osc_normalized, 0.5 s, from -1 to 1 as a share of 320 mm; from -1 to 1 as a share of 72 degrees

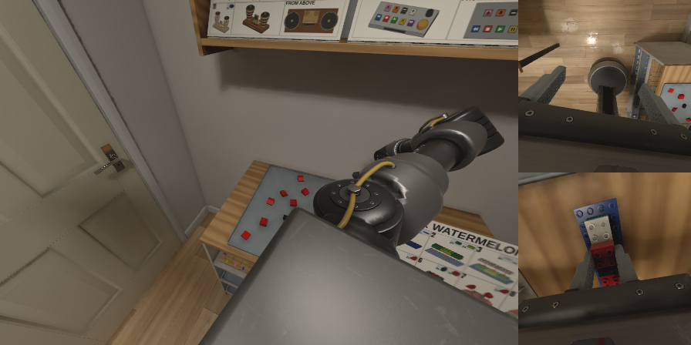R -3 -781 50, 0 -1 -100, 30 -96 1, 30. L 585 190 482, 0 0 -100, 0 -100 0, 110. Base. Head -54 41. Camera 99 -64 693, 44 -61 -66, -81 -58 0

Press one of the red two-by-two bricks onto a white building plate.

[0.000, 0.005, 0.032, 0.001, 0.004, -0.001, 0.16, 0.000, -0.001, 0.000, 0.000, 0.000, 0.000, -1.00, 0.000, 0.000, 0.000, 0.000, 0.000]
